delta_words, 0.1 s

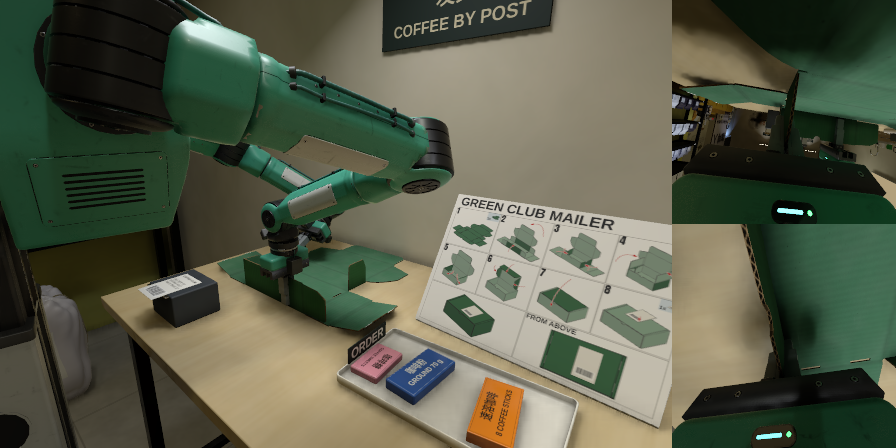R -123 416 812, 1 100 0, 69 -1 73, 3. L -137 384 1056, -59 51 -63, 73 0 -68, 3. Base. Camera 436, 0 27 96, 100 1 0

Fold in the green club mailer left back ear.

R down 8 near 1 tipnear 1 close 3 L left 1 down 5 near 2 tipaway 3 ccw 1 tipright 3 close 3 B500500500
